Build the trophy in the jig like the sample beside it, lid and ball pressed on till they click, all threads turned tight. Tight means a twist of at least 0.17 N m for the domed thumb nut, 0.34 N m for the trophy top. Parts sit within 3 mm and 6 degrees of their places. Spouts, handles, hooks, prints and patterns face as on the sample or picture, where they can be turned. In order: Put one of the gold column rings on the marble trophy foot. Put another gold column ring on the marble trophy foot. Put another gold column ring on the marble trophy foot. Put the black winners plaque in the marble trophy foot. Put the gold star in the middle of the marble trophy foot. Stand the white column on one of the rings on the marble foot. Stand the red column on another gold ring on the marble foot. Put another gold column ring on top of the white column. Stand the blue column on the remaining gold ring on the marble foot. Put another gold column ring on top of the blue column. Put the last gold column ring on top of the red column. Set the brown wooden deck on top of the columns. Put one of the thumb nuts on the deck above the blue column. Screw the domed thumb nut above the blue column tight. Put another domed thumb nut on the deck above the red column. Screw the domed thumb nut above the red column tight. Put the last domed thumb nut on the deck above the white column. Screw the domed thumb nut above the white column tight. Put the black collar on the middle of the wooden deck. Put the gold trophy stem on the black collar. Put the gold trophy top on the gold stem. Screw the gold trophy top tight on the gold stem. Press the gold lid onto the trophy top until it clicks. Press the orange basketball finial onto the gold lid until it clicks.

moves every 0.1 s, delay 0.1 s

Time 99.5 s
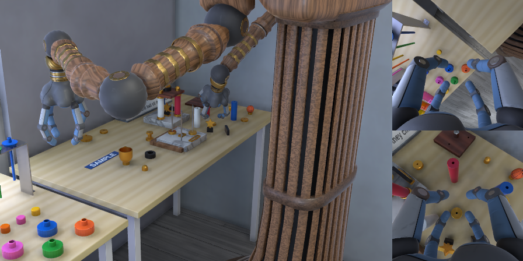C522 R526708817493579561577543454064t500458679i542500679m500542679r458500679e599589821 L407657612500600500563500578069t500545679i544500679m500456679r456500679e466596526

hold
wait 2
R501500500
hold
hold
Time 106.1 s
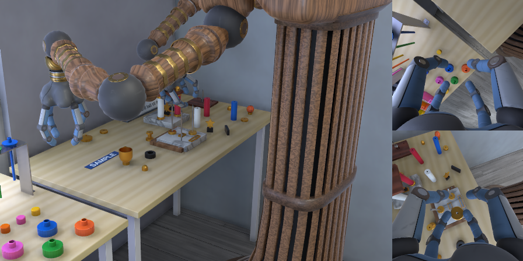C522 R495671750550578537498544410056t500458679i542500679m500534678r460502679e525565790 L407657612500600500563500578069t500545679i544500679m500456679r456500679e466596526

hold
R502500500
hold
hold
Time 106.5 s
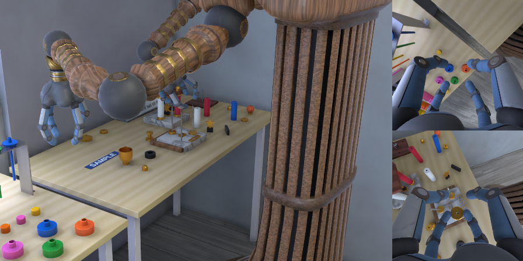C522 R495672750550579537498544410056t500458679i542500679m500534678r460502679e524566789 L407657612500600500563500578069t500545679i544500679m500456679r456500679e466596526

hold
hold
R502500500501501501500
R502501498502501502500
R501502497503500503500
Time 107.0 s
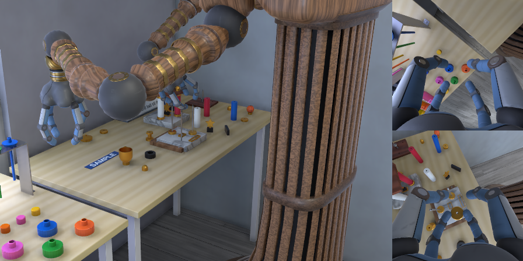C522 R495673750549579537497545411056t500458679i542500679m500534678r460502679e524566789 L407657612500600500563500578069t500545679i544500679m500456679r456500679e466596526

R501503497504500503500
R502504497504500503500
R502505498
R502505500
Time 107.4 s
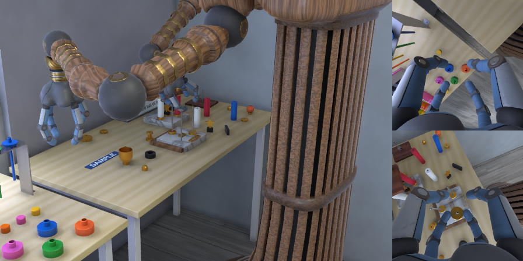C522 R495675749546578542495549413056t500458679i542500679m500534678r460502679e523567788 L407657612500600500563500578069t500545679i544500679m500456679r456500679e466596526

R502505500
hold
R501500500
hold
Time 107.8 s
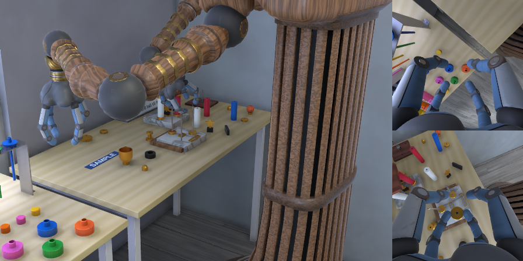C522 R495676749546579542495549413056t500458679i542500679m500534678r460502679e522568788 L407657612500600500563500578069t500545679i544500679m500456679r456500679e466596526

hold
R502503500
R502508500
R501515500e494509494
R501522500
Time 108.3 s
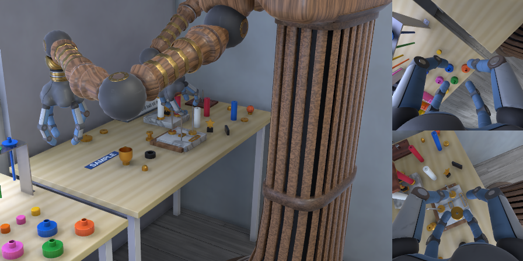C522 R495680749546578542495549413056t500458679i542500679m500534678r460502679e522570787 L407657612500600500563500578069t500545679i544500679m500456679r456500679e466596526

R501531500
R501537500
R501539501e494527491
R502539500e494524490
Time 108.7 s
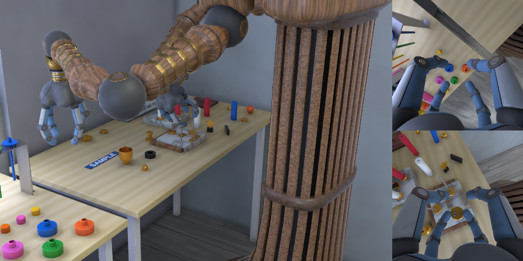C522 R495695749547578542495549413056t500458679i542500679m500534678r460502679e520581784 L407657612500600500563500578069t500545679i544500679m500456679r456500679e466596526

R502533500
R501525500
R501516500
R501510500
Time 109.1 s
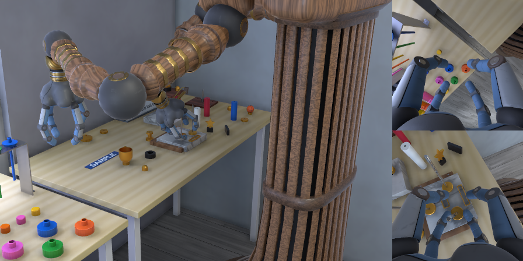C522 R495707749546578542495549413056t500458679i542500679m500534678r460502679e519589781 L407657612500600500563500578069t500545679i544500679m500456679r456500679e466596526

hold
R501501500
hold
hold
Rm500509500r496500500
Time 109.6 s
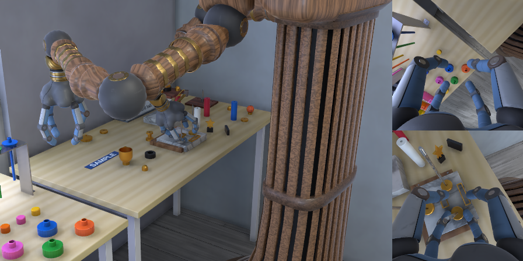C522 R495709749546578542495549413056t500458679i542500679m500534678r460502679e519590781 L407657612500600500563500578069t500545679i544500679m500456679r456500679e466596526

Rm500507499r494500500
Rm500507499r493500500
Rm500508500r497500500
Rm500505501r501500500
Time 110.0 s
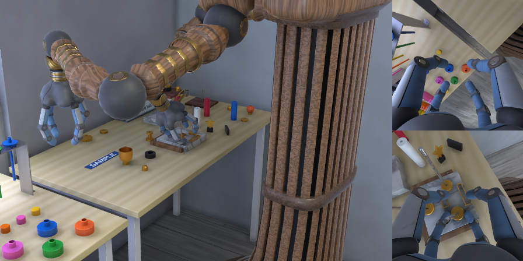C522 R495709749546579542495549413063t500458679i542500679m500541677r455502679e519590781 L407657612500600500563500578069t500545679i544500679m500456679r456500679e466596526

Rm500504502r503500500
Rm499502503r503500500
Rm499500502
R502500500m498499502
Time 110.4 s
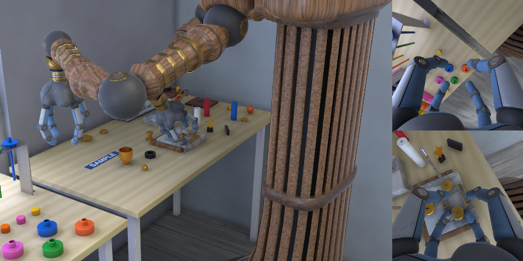C522 R495708749546579541495549413063t500458679i542500679m500541679r457502679e519589781 L407657612500600500563500578069t500545679i544500679m500456679r456500679e466596526

Rm498500502
Rm498502502
Rm498503501
Rm498505500
R501497501t500496500i504500500m501507499r497498500
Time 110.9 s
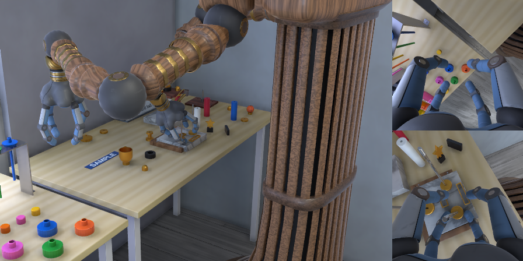C522 R495708749546579541495549413062t500458679i542500679m499540679r458502679e519589781 L407657612500600500563500578069t500545679i544500679m500456679r456500679e466596526

R501491500m501508499
R501481500r497499500
R502468500m500502500e500479504
R502457500m500500501r499500500e501469506
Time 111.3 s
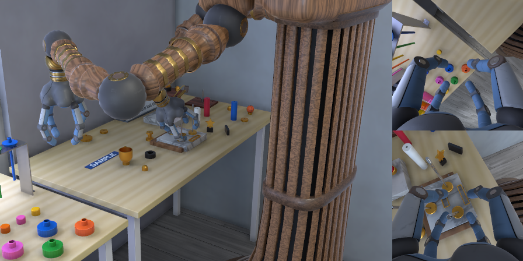C522 R495700749546579542495549413073t500454679i546500679m500547678r454500679e519584783 L407657612500600500563500578069t500545679i544500679m500456679r456500679e466596526

R501451500e502467506
R503450502500501500500m500499500e507468510
R506453505499504501500e514470515
R511461509497508502500e521475520
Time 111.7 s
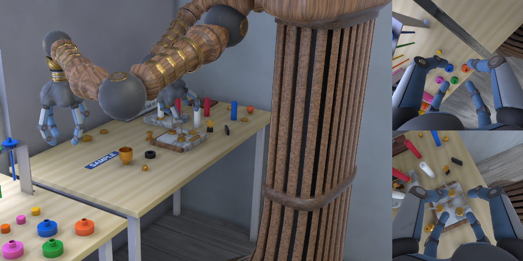C522 R496679750545580540492548413072t500454679i546500679m500546679r454500679e523569789 L407657612500600500563500578069t500545679i544500679m500456679r456500679e466596526

R517473514494512504500e533480529
R523485519493517507500
R528493524492521509500
R531498526492522511500e564490539
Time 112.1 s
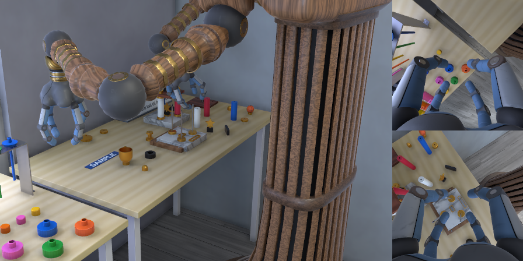C522 R505672757544587521467538413072t500454679i546500679m500546679r454500679e543562804 L407657612500600500563500578069t500545679i544500679m500456679r456500679e466596526

R531499526493522512500e566484533
R531499524494523512500e570489529
R531499523495523513500e575496525
R531499524496522513500e579498520
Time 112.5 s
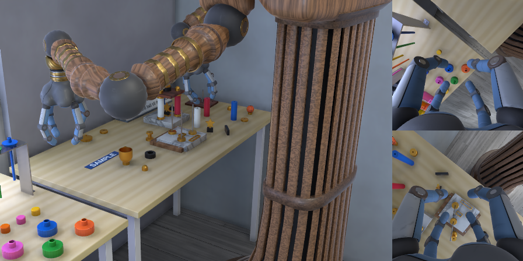C522 R517672767529596500434521428072t500454679i546500679m500546679r454500679e574557818 L407657612500600500563500578069t500545679i544500679m500456679r456500679e466596526

R531500525497522514500e580498513
R532500525498522514500e582498507
R533499525499523514500e583499500
R533500524501523515500e582502493
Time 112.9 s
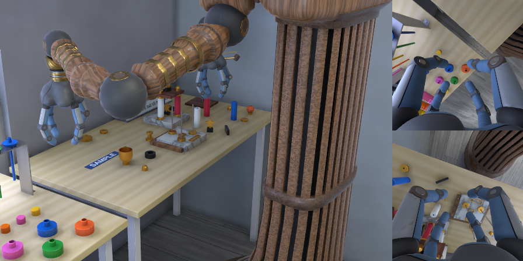C522 R530672778507599491411502454072t500454679i546500679m500546679r454500679e611556821 L407657612500600500563500578069t500545679i544500679m500456679r456500679e466596526

R532502523502523514500e579504488
R528507520503520512500e564510486
R522515516503515510500e548517487
R514526510502510507500e530525492
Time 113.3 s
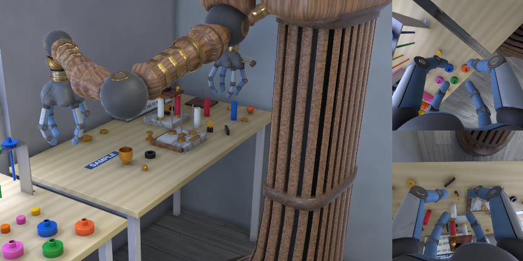C522 R541675787486599496403485482072t500454679i546500679m500546679r454500679e640560816 L407657612500600500563500578069t500545679i544500679m500456679r456500679e466596526

R509534506501506504500e514531496
R504536503501503501500e503531500 Le498497501
R502534501e497529501
R501534499e495528502
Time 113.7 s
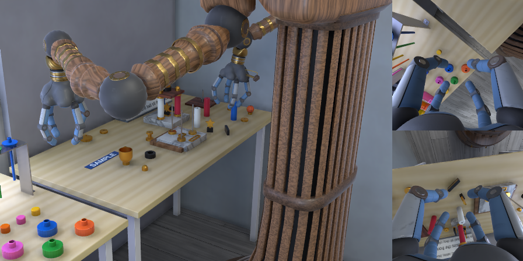C522 R542690789483598497402482488072t500454679i546500679m500546679r454500679e644573815 L407657612500600500563500578069t500545679i544500679m500456679r456500679e466595526

R502535499e494528501
R501533499e494525501
R501531499
R501523500
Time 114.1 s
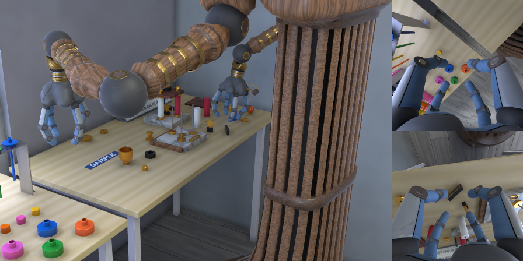C522 R542704789483598497402482488072t500454679i546500679m500546679r454500679e642582815 L407657612500600500563500578069t500545679i544500679m500456679r456500679e466596526

R501515500
hold
hold
R501499500
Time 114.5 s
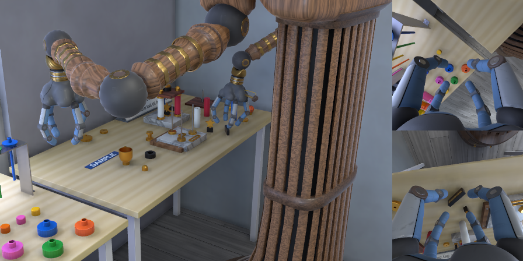C522 R542709789483598498402483488072t500454679i546500679m500546679r454500679e641588815 L407657612500600500563500578069t500545679i544500679m500456679r456500679e466596526

hold
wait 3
Rt500512502i501500500m500493502r499500500
Rt500511503
Rt500513501i501500500m500493502
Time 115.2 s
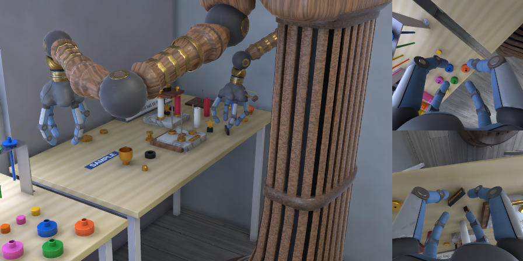C522 R542710789483598498402483488063t500460681i546500679m500544680r454500679e641588815 L407657612500600500563500578069t500545679i544500679m500456679r456500679e466596526

Rt500515497m500493501
Rt500512497m500492501
Rm500490499
Rm500489498
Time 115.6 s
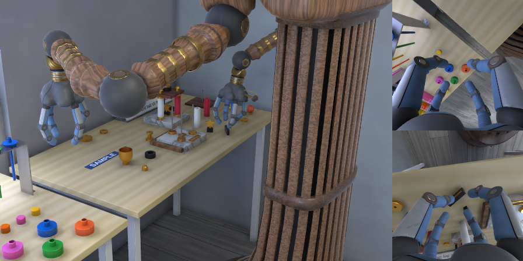C522 R542709789483598498402483488036t500477679i547500679m500533682r453500679e641588815 L407657612500600500563500578069t500545679i544500679m500456679r456500679e466596526

Rm500489497
hold
hold
R501504500
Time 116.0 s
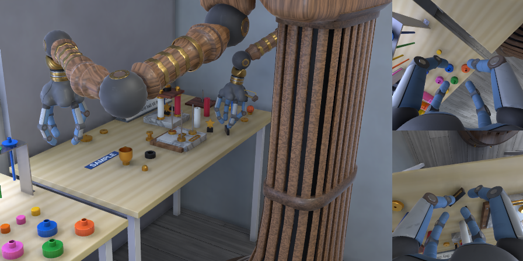C522 R542709789483598498402483488025t500478679i547500679m500523679r453500679e641588815 L407657612500600500563500578069t500545679i544500679m500456679r456500679e466596526

R501509500
R501513499
R500515499
R500513500
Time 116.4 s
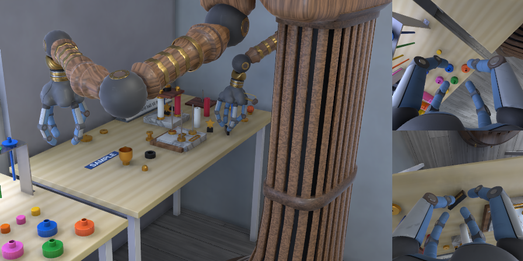C522 R542715789483599498402483488025t500478679i547500679m500522679r453500679e641592814 L407657612500600500563500578069t500545679i544500679m500456679r456500679e466596526

R501509500
hold
hold
hold
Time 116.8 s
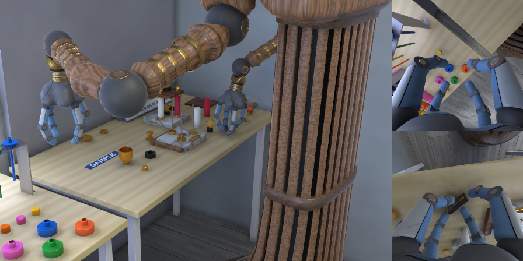C522 R542717789483598498402483488025t500478679i547500679m500522679r453500679e640594814 L407657612500600500563500578069t500545679i544500679m500456679r456500679e466596526

R501500500i491500500r509500500
hold
Ri490500500r509500500
Ri492500499r508500499
Ri489500498r510500499
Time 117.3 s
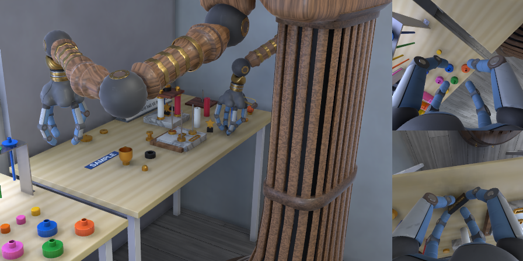C522 R542717789483598498402483488025t500478679i540500680m500522679r460500680e640594814 L407657612500600500563500578069t500545679i544500679m500456679r456500679e466596526

Ri487500497r511499498
Ri486500496r512499497
Ri484500494r515499495
Ri484500494r516499494
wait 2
R501494500
R501486499500501501500
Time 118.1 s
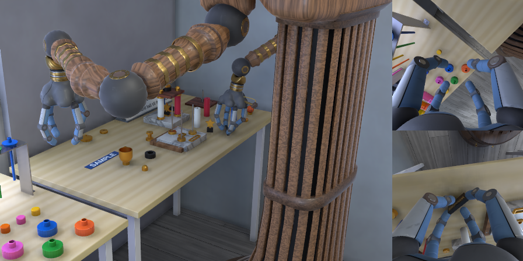C522 R542717789483598498402483488025t500478679i539500681m500522679r460499681e640594814 L407657612500600500563500578069t500545679i544500679m500456679r456500679e466596526

R499479493500502501500
R498475485500504500500e500491502
R495474473500508500500e497503500
R492476461500512500500e494516499
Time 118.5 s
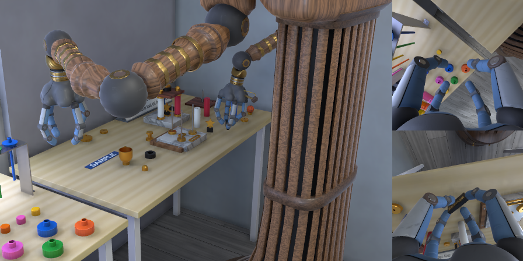C522 R541706782482598499402482495025t500478679i539500681m500522679r460499681e642591814 L407657612500600500563500578069t500545679i544500679m500456679r456500679e466596526

R487477456500515500500e486525500
R482477456500516500500
R475476460500517500500
R468476465500517500500
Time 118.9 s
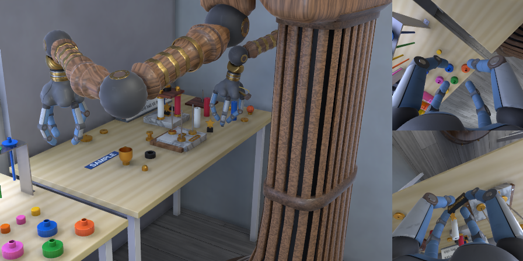C522 R535697766482598503403482515025t500478679i539500681m500522679r460499681e637600814 L407657612500600500563500578069t500545679i544500679m500456679r456500679e466596526

R462477472500517500500
R459478479500516500500e441524500
R459480485500514500500e444517499
R461485490500513501500e450513497
